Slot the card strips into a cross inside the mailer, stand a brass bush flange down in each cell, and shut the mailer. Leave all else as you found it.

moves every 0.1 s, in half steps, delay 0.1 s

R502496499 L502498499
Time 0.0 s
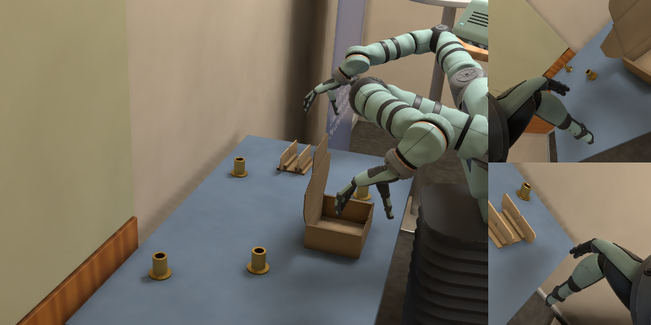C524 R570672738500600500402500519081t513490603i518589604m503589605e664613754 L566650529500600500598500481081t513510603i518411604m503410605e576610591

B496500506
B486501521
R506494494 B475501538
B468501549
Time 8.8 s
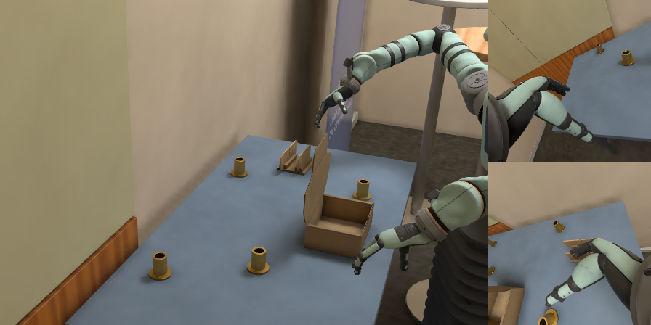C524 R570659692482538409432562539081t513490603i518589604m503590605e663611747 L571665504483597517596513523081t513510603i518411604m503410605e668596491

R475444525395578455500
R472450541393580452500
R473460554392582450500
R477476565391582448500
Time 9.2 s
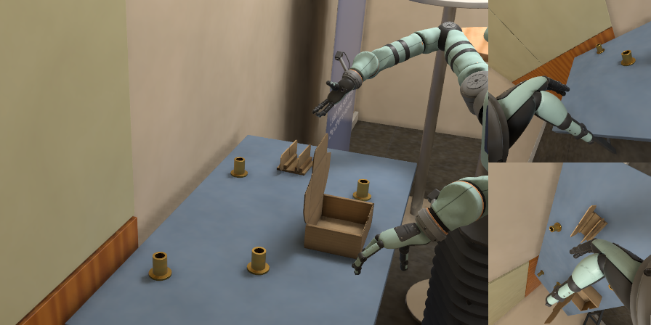C524 R563645698432484428476597501081t513490603i518589604m503590605e667609747 L571665504483597517596513523081t513510603i518411604m503410605e668596491

R485492572388582448500e513484495
R495506574388582448500e509480491
R507522570391582448500e510480492
R516532562395582451500
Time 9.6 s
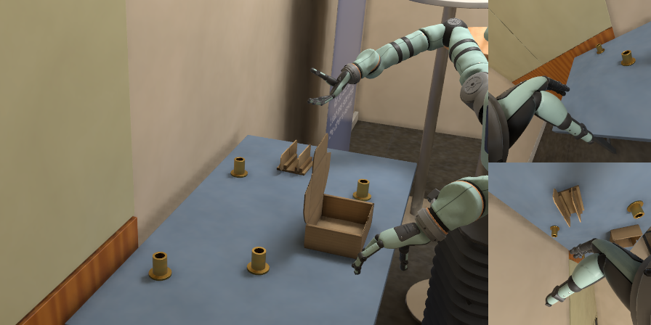C524 R558643716401489500491573432081t513490603i518589604m503590605e671606746 L571665504483597517596513523081t513510603i518411604m503410605e668596491

R526538552400580452500
R536544540404576455500
R541546525409574456500
R546544513415572458500
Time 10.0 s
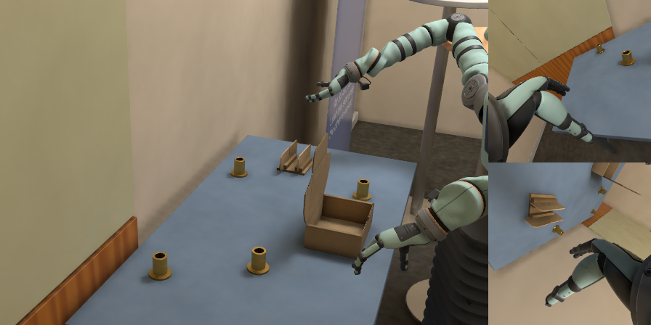C524 R563654729423544546457516411081t513490603i518589604m503590605e672601744 L571665504483597517596513523081t513510603i518411604m503410605e668596491

R547540502423568460500
R544534494432564464500
R542528488439558468500e496488493
R537522484448550472500e495486491
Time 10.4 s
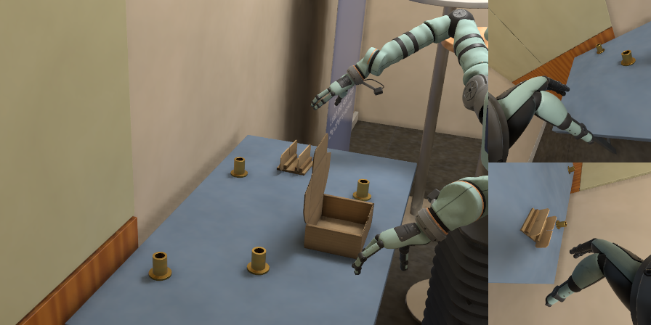C524 R574665730466587536417491444081t513490603i518589604m503590605e672598742 L571665504483597517596513523081t513510603i518411604m503410605e668596491

R532516484456544474500e496492493
R528512484465536478500e496496497
R522508486472528483500e496498497
R517504489479520487500e497500499
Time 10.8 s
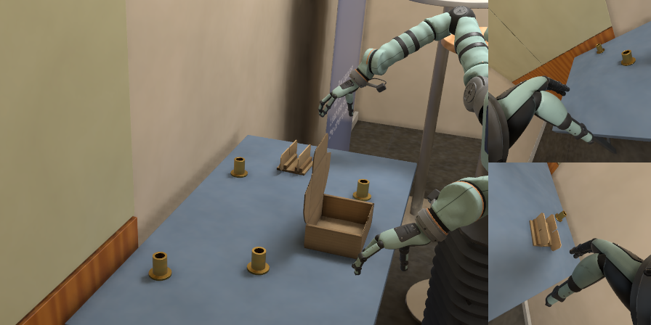C524 R582670726493599510402495479081t513490603i518589604m503590605e672595741 L571665504483597517596513523081t513510603i518411604m503410605e668596491

R510502494488512491500
R505498497
hold
hold
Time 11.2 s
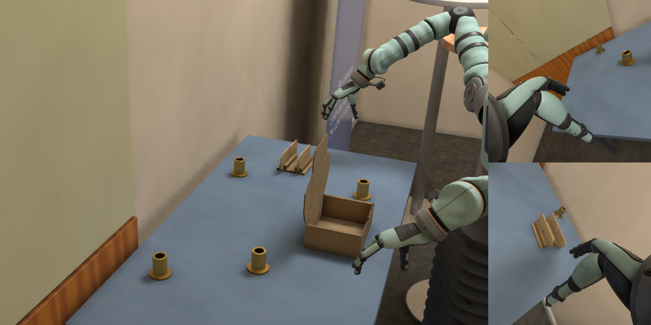C524 R584671724501600500401501490081t513490603i518589604m503590605e672595740 L571665504483597517596513523081t513510603i518411604m503410605e668596491

hold
hold
R503496501
R505494502
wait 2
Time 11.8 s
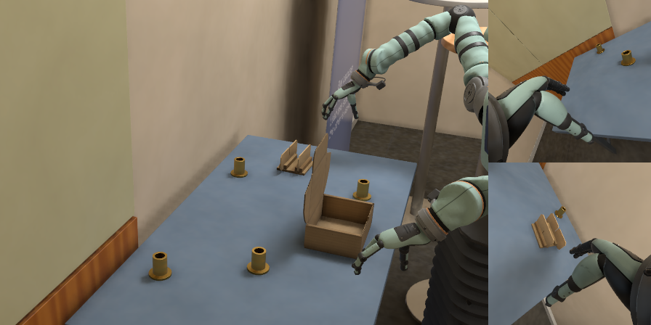C524 R584671724500600500401500489081t513490603i518589604m503590605e672594740 L571665504483597517596513523081t513510603i518411604m503410605e668596491

hold
R489500492500506500500t500503501i500497501m500496500
R472502483500510500500t500509501i500491501m500491500
R458506478500512500500t500512501i500489501m500488500
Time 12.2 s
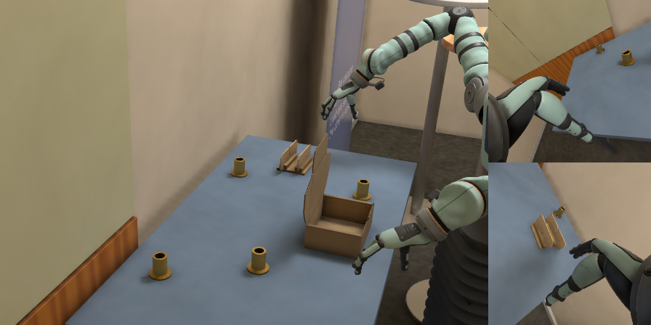C524 R582671722501600500400501492081t513491604i518587605m503587605e671595740 L571665504483597517596513523081t513510603i518411604m503410605e668596491

R446506477498518501500t500512500i500488500m500488500e462682560
R435506477499526503500t500511500i500490500m500488500e433674528 Le497502499
R422508459501524502500t500511500i500489500m500488500
R416508453501524502500t500513500i500489500m500488500
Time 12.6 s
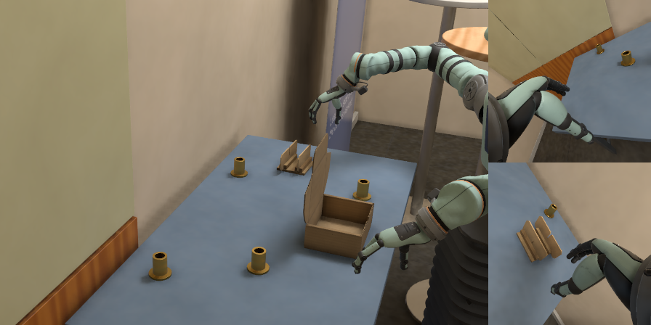C524 R569673717501600499400501507053t513506605i518572606m503572605e661627750 L571664504483597517596513523081t513510603i518411604m503410605e668596491

R415506451501526502500t500501500i500499500m500499500
R420508451504526503500t500502500i500500499m500499500
R426508457504524503500i500497500m500497500
R439514465501522502500t500504500i500495500m500495500
